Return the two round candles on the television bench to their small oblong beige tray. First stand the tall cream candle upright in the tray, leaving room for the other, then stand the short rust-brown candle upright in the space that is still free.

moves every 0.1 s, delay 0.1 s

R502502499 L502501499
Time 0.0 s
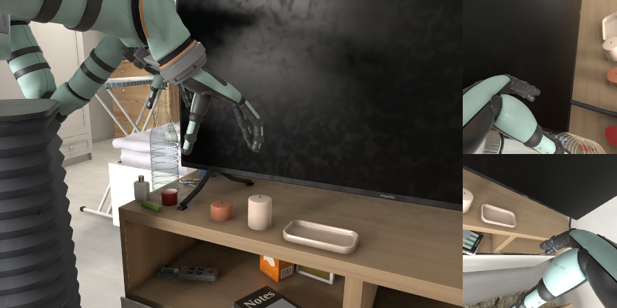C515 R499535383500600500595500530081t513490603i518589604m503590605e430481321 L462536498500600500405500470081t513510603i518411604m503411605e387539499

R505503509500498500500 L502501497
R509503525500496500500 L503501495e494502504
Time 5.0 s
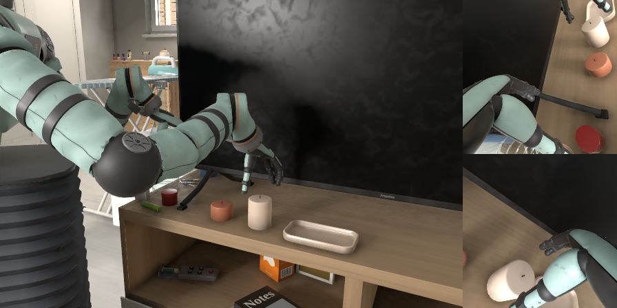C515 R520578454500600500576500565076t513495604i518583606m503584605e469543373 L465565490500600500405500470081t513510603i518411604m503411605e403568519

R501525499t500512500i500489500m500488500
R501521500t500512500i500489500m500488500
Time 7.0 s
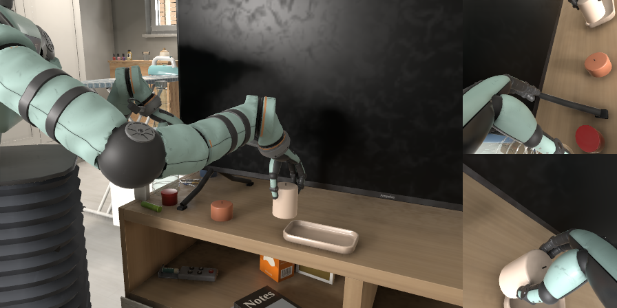C515 R537576444500600500576500565046t513510604i518569605m503569605e473537373 L465565490500600500405500470081t513510603i518411604m503411605e403569519

R525512486
R513509493
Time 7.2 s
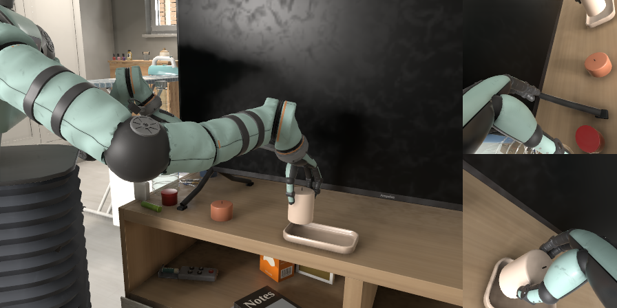C515 R542578441500600500576500565046t513510604i518569605m503569605e473537374 L465565490500600500405500470081t513510603i518411604m503411605e403569519

hold
R502502499
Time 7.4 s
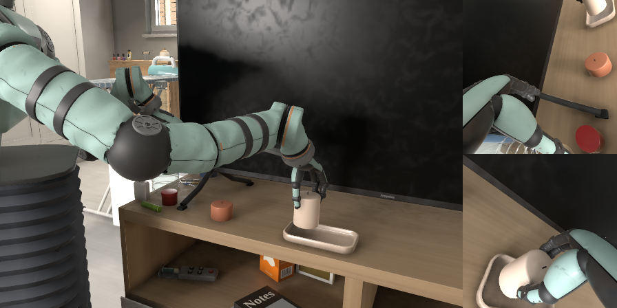C515 R543579440500600500576500565046t513510604i518569605m503569605e474537375 L465565490500600500405500470081t513510603i518411604m503411605e403569519

hold
R502504499
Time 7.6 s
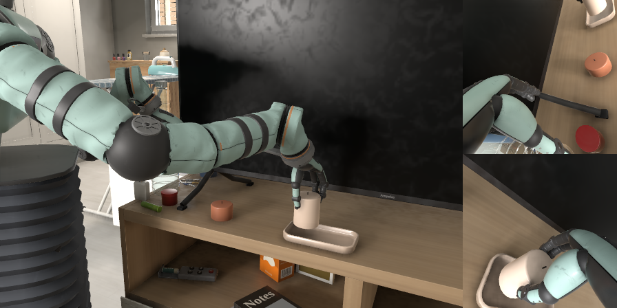C515 R543579440500600500576500565046t513510604i518569605m503569605e474537375 L465565490500600500405500470081t513510603i518411604m503411605e402569519

R503511499
R503519500
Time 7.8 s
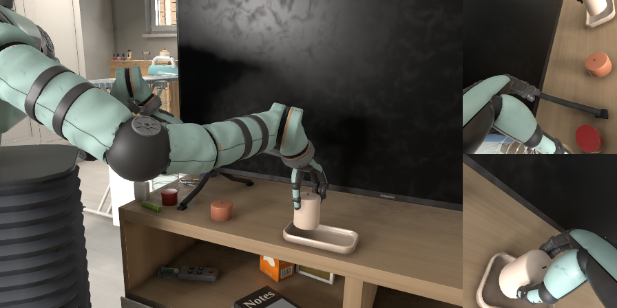C515 R544581440500600500576500565046t513510604i518569605m503569605e473537375 L465565490500600500405500470081t513510603i518411604m503411605e403569519

R502518500
R502512500
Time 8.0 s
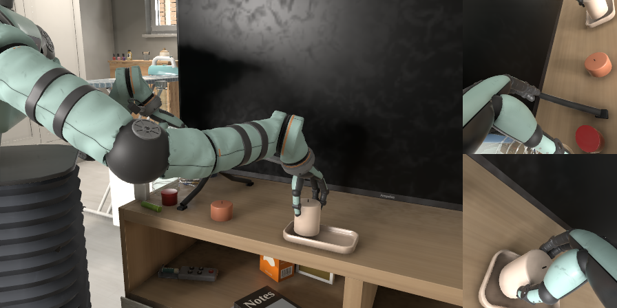C515 R544585440500600500576500565046t513510604i518569605m503569605e473539376 L465565490500600500405500470081t513510603i518411604m503411605e403569519

hold
R502503499
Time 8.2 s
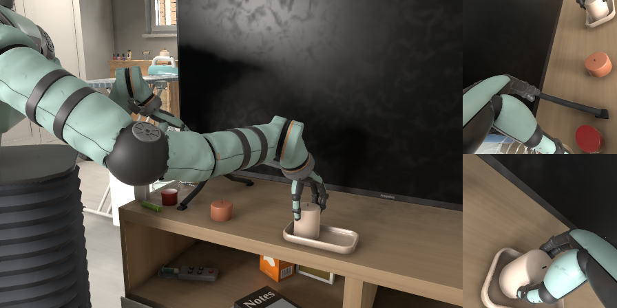C515 R544586440500600500576500565046t513510604i518569605m503569605e473539377 L465565490500600500405500470081t513510603i518411604m503411605e403569519

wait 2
Rt500515498i500491499m500495499
R502502500t500499500i500499500m500499500
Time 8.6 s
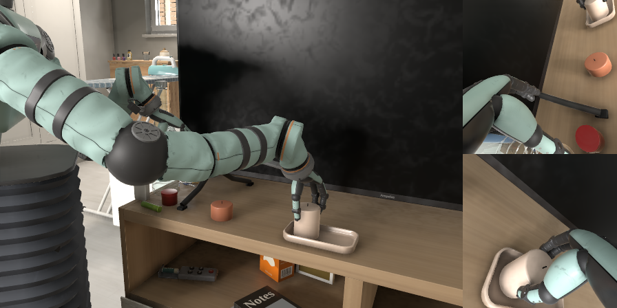C515 R544586440500600500576500565048t513509604i518570605m503570605e473539377 L465565490500600500405500470081t513510603i518411604m503411605e403568520

R502501500i500501500m500501500
R502498500t500499500i500501500m500502500
R501489500t500499500i500502500m500502500
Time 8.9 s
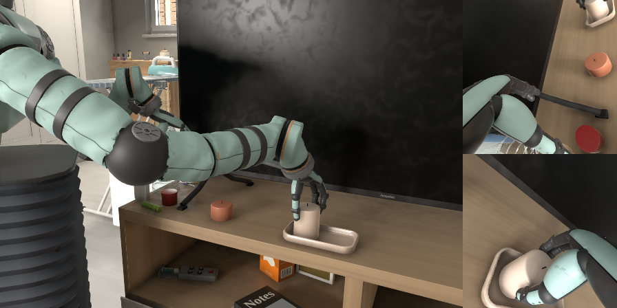C515 R544586440500600500576500565050t513507604i518570605m503570605e473539377 L465565490500600500405500470081t513510603i518411604m503411605e403569520

R499479501t500498500i500503500m500503500
R489476506t500492500i500508500m500508500
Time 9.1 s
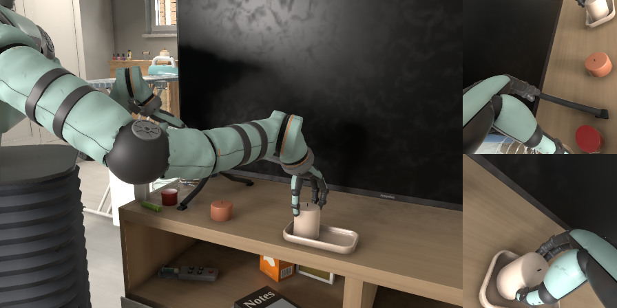C515 R543582440500600500576500565052t513507604i518572605m503572605e473538376 L465565490500600500405500470081t513510603i518411604m503411605e403569519

R477479513t500488500i500513500m500513500
R466488519t500488500i500512500m500512500
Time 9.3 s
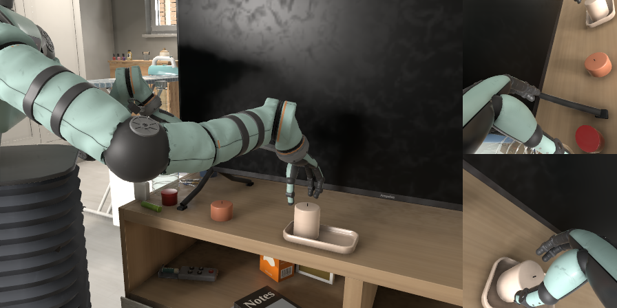C515 R538575443501600500576500565067t513500605i518580606m503579605e473537373 L465565490500600500405500470081t513510603i518411604m503411605e402569520

R458497524i500506500m500506500
R454501526
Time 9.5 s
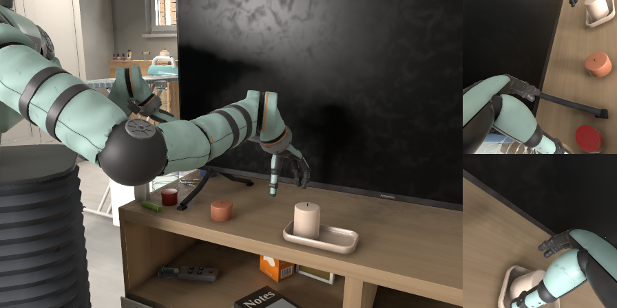C515 R531574447501600500576499565079t513494605i518586605m503585605e472537372 L465565490500600500405500470081t513510603i518411604m503411605e403569520

R454502526
R454503526
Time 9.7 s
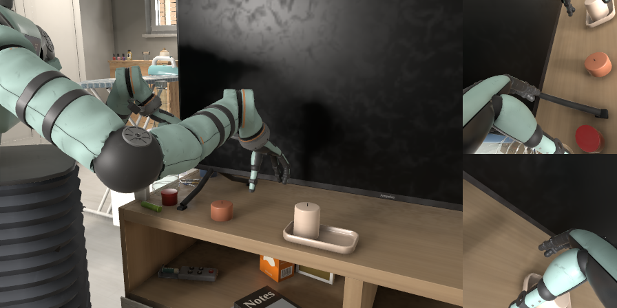C515 R518574454501600500576499565080t513493604i518586605m503585605e470541372 L465565490500600500405500470081t513510603i518411604m503411605e403569520

R455503526t500501500
R459507523
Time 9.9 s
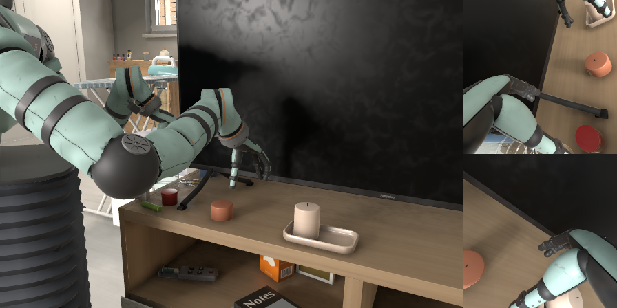C515 R507574460501600500576499565080t513493604i518586605m503585605e468544374 L465565490500600500405500470081t513510603i518411604m503411605e403569520

R467512518
R481519511
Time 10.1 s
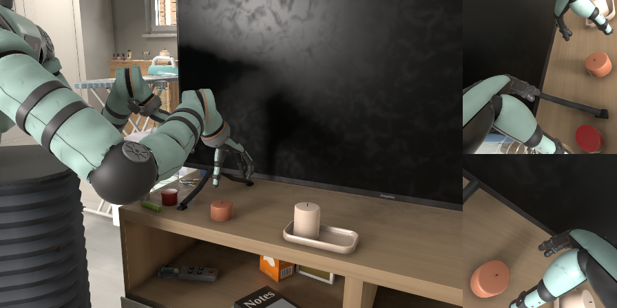C515 R501575464501600500576499565079t513494604i518586605m503585605e468546375 L465565490500600500405500470081t513510603i518411604m503411605e403568520

R492524504
R498517501
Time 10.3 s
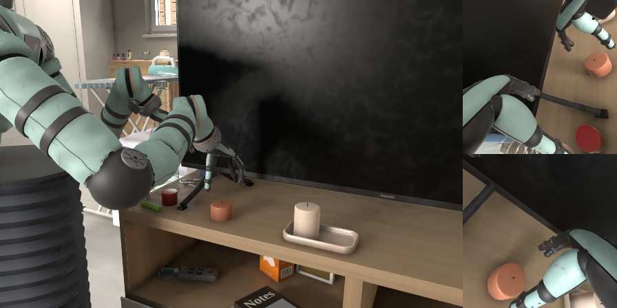C515 R497581466500600500576500565079t513494604i518586605m503585605e465550377 L465565490500600500405500470081t513510603i518411604m503411605e403568519

hold
hold
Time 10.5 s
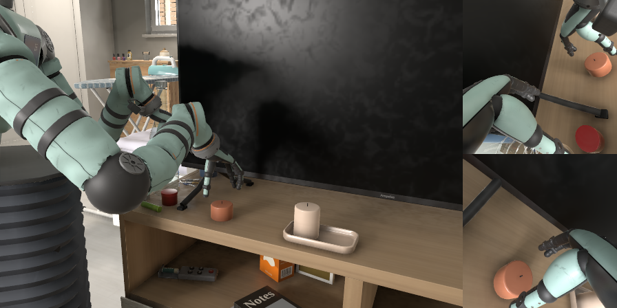C515 R497582466500600500576500565079t513494604i518586605m503585605e464550377 L465565490500600500405500470081t513510603i518411604m503411605e403568519

R502502499
R502504499t500504500i499499500m501498500
R501510499t500509500i499493500m501492500
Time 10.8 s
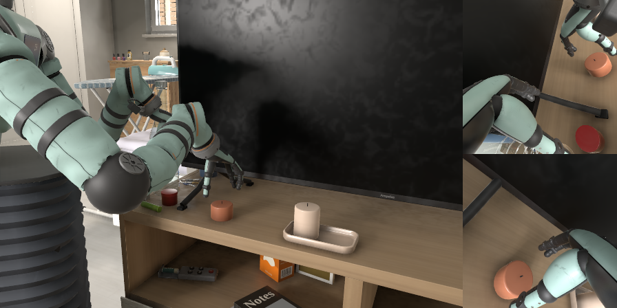C515 R497582466500600500576500565079t513494604i518586605m503585605e464550377 L465565490500600500405500470081t513510603i518411604m503411605e403568520

R501517500t500512500i500489500m500488500
R501520500t500512500i500490500m500488500
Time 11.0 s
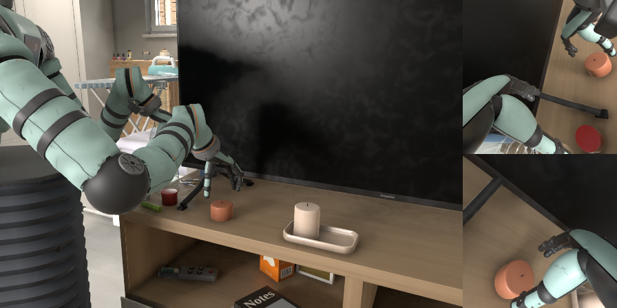C515 R497584466500600500576500565072t513498605i517583606m504582605e464551377 L465565490500600500405500470081t513510603i518411604m503411605e403568520

R501521500t500512500i500490500m500488500
R501517500t500513500i500490500m500488500
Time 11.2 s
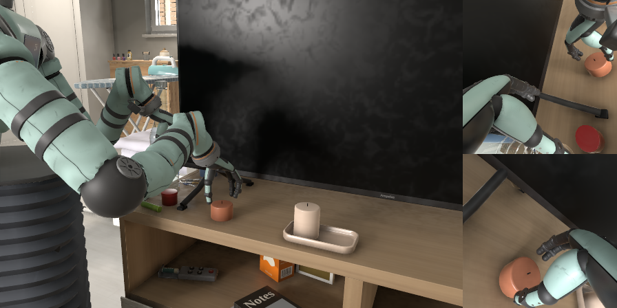C515 R497588466500600500576500565056t513506605i518575606m503574605e463552378 L465565490500600500405500470081t513510603i518411604m503411605e403568520

R501512499t500507500i500490500m500488500
R501509499t500505499i500500499m500499499
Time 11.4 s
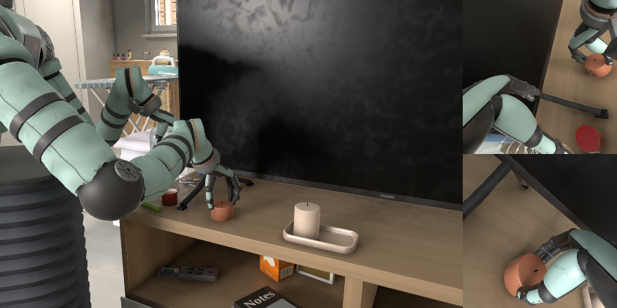C515 R497591466500600500576500565048t513509605i518570606m503569606e462553378 L465565490500600500405500470081t513510603i518411604m503411605e403568519

Rt500517498i500494499m500496498
Rt501528494i499488498m501493497
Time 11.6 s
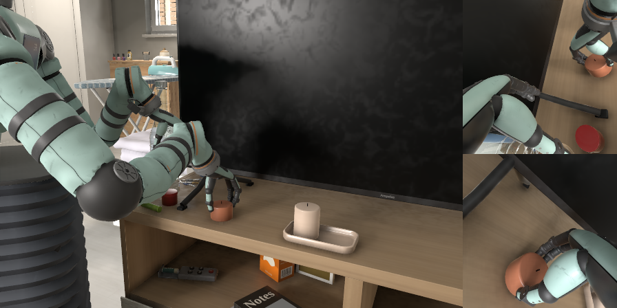C515 R497592466500600500576500565048t513508605i518569606m503568606e461553378 L465565490500600500405500470081t513510603i518411604m503411605e403568520

Rt502530493i499485498m501491498
Rt502530493i499483498m501489498
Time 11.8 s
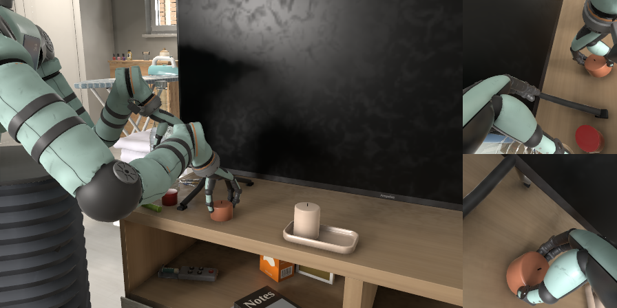C515 R497593466500600500576500565046t513511604i518569605m503569605e461553378 L465565490500600500405500470081t513510603i518411604m503411605e403568520

hold
Rt502529493
hold
R502501499
R504489498
R509475496
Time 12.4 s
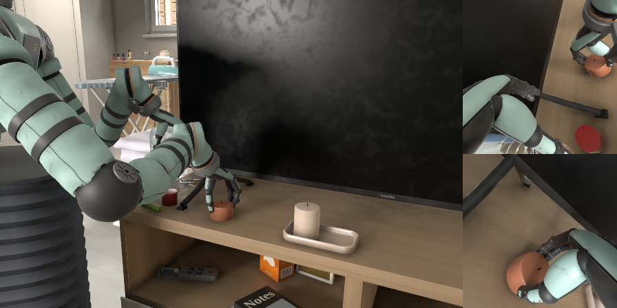C515 R497592466500600500576500565046t513511604i518569605m503569605e462553377 L465565490500600500405500470081t513510603i518411604m503411605e403569520

R520469490
R531469483
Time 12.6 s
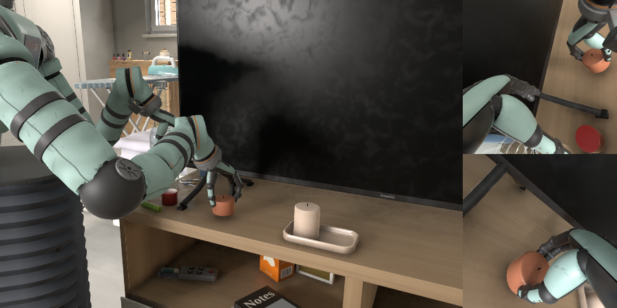C515 R499587465500600500576500565046t513511604i518570606m503569605e463551377 L465565490500600500405500470081t513510603i518411604m503411605e403569519

R537472479
R541475478
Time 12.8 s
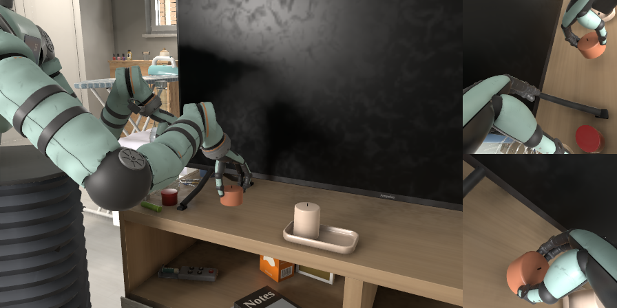C515 R507578460500600500576500565046t513511604i518570606m503569605e468544374 L465565490500600500405500470081t513510603i518411604m503411605e403568519

R542477478
R541477477
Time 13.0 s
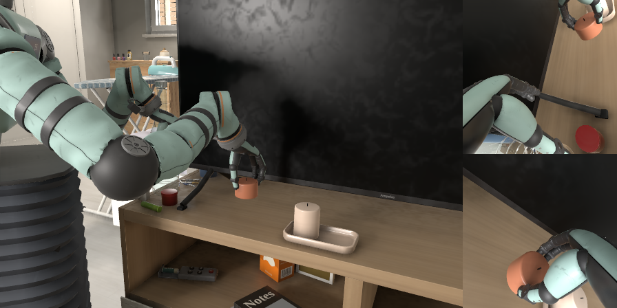C515 R514574457500600500576500565046t513511604i518570606m503569605e469542373 L465565490500600500405500470081t513510603i518411604m503411605e403568520

R542478477
R543480477
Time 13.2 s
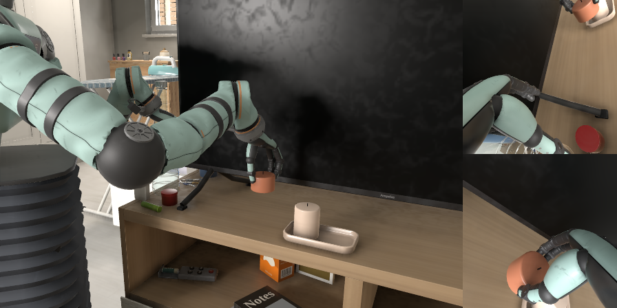C515 R525567450500600500576500565046t513511604i518570606m503569605e473535371 L465565490500600500405500470081t513510603i518411604m503411605e403569520

R544483477
R545487476
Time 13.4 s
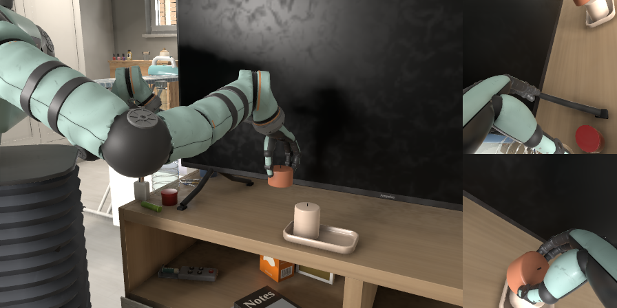C515 R532564447500600500576500565046t513511604i518570606m503569605e475533371 L465565490500600500405500470081t513510603i518411604m503411605e403569520

R544495476
R543503477
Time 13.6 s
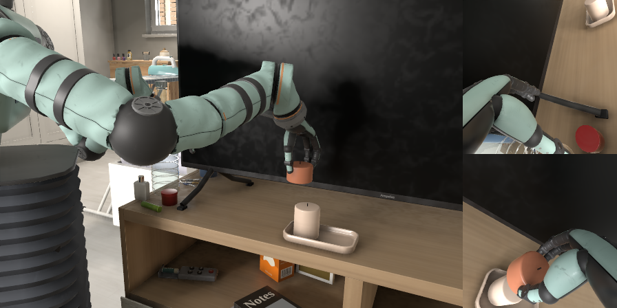C515 R541560441500600500576500565046t513511604i518570606m503569605e477529372 L465565490500600500405500470081t513510603i518411604m503411605e403569520

R536518481
R528532486
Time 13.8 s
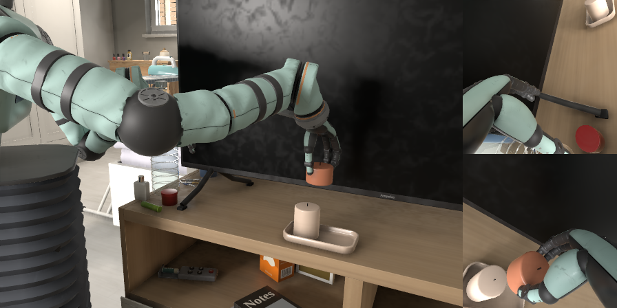C515 R551560436499600500576500565046t513511604i518570606m503569605e479527375 L465565490500600500405500470081t513510603i518411604m503411605e403569520

R518543492
R509548496
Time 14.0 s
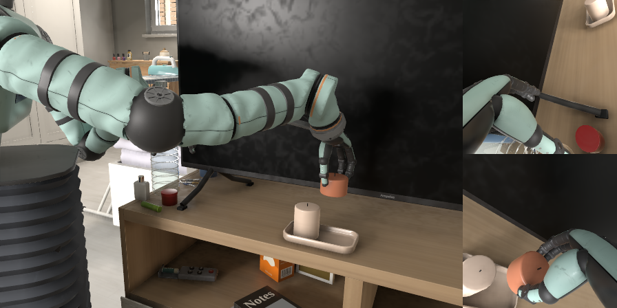C515 R556567433499600500576500565046t513511604i518570606m503569605e480528379 L465565490500600500405500470081t513510603i518411604m503411605e402569520

R504543499
R503533501
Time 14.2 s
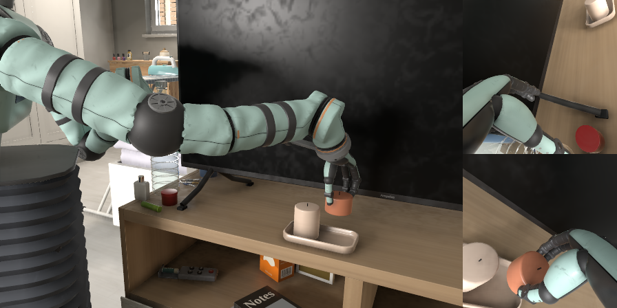C515 R558577432500600500576500565046t513511604i518570606m503569605e479531383 L465565490500600500405500470081t513510603i518411604m503411605e402569519

R502519500
R503508500
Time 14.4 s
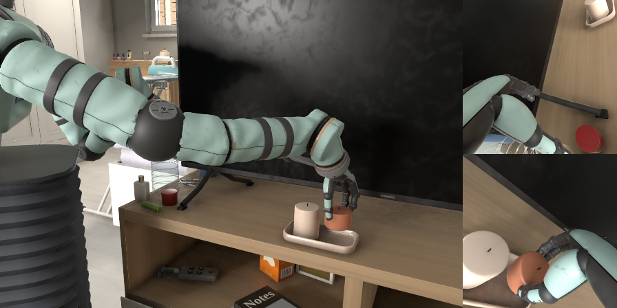C515 R558584432500600500576500565046t513511604i518570606m503569605e478533385 L465565490500600500405500470081t513510603i518411604m503411605e402569519

hold
hold
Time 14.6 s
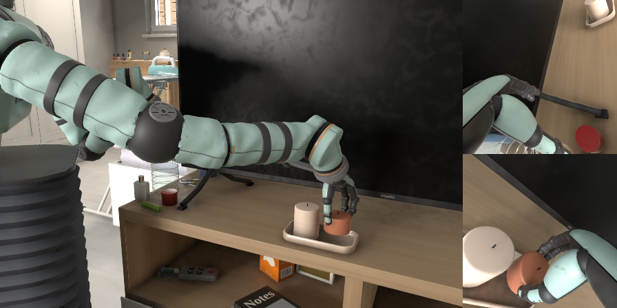C515 R558585432500600500576500565046t513511604i518570606m503569605e478533385 L465565490500600500405500470081t513510603i518411604m503411605e402569519

hold
hold
R502502500
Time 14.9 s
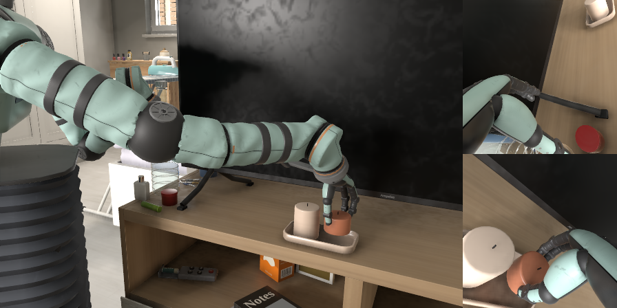C515 R558585433500600500576500565046t513511604i518570606m503569605e478533386 L465565490500600500405500470081t513510603i518411604m503411605e402569519

hold
hold
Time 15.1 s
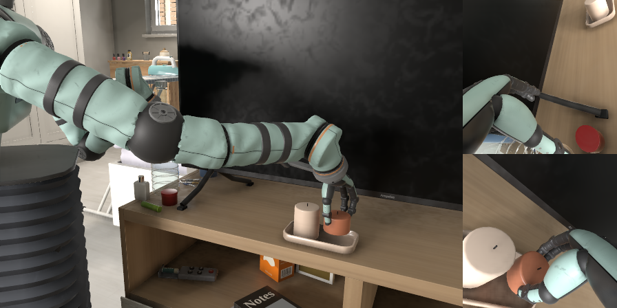C515 R558585433500600500576500565046t513511604i518570606m503569605e478534385 L465565490500600500405500470081t513510603i518411604m503411605e403569519

hold
R504512499
R504521499
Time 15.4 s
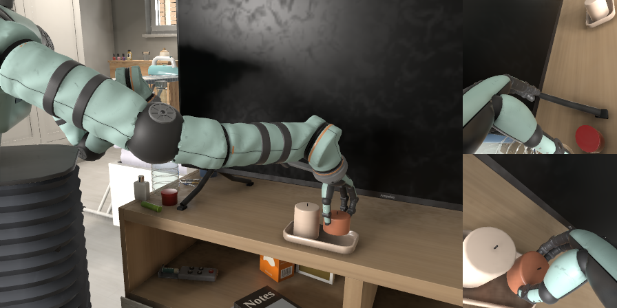C515 R558585433500600500576500565046t513511604i518570606m503569605e478534386 L465565490500600500405500470081t513510603i518411604m503411605e403569519

R504519500
R504512500
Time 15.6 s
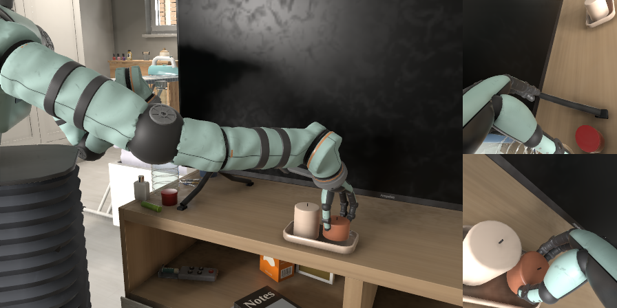C515 R558589433500600500576500565046t513511604i518570606m503569605e477534387 L465565490500600500405500470081t513510603i518411604m503411605e402569520

R504507500
hold
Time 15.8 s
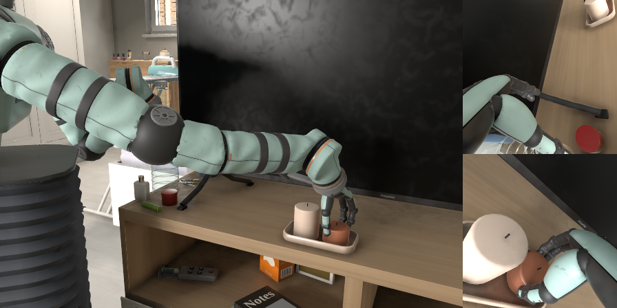C515 R558592433500600500576500565046t513511604i518570606m503569605e477535389 L465565490500600500405500470081t513510603i518411604m503411605e403569519

hold
hold
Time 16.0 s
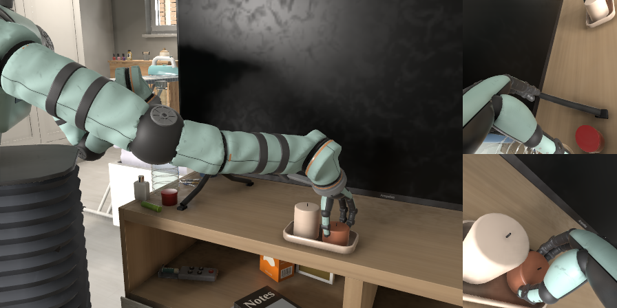C515 R558592433500600500576500565046t513511604i518570606m503569605e477535389 L465565490500600500405500470081t513510603i518411604m503411605e403569519

Rt501515498i499491499m501494499
R504502499t500501500i500500501m500499500
Rt500499500i500501500m500501500
R504500500t500499500i500501500m500502500
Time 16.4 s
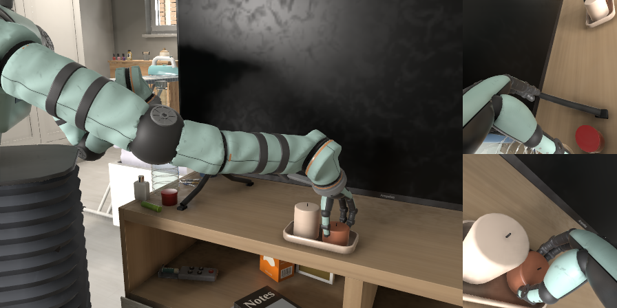C515 R558591433500600500576500565047t513510604i518570606m503570605e477535388 L465565490500600500405500470081t513510603i518411604m503411605e403569520

R504492500t500499500i500502500m500502500
R503482499t500498500i500503500m500503500
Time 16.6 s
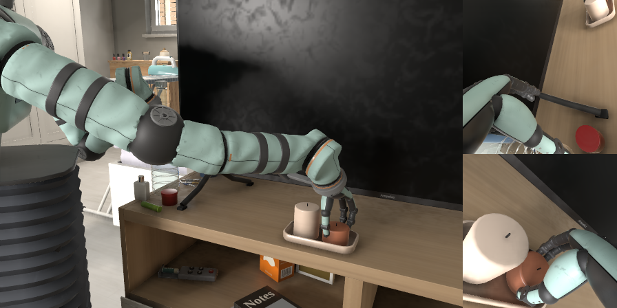C515 R558590433500600500576500565051t513508604i518572606m503571605e477535387 L465565490500600500405500470081t513510603i518411604m503411605e403569519

R502472499t500490500i500508500m500508500
R501465497t500487500i500513500m500512500
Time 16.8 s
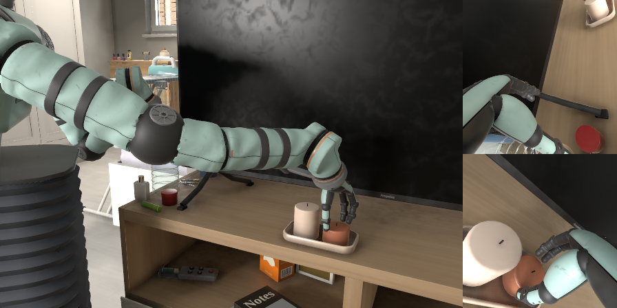C515 R558587433500600500576500565052t513508605i518573606m503572605e478534386 L465565490500600500405500470081t513510603i518411604m503411605e403569519

R498464491t500487500i500512499m500512500
R494468483i500505500m500506500
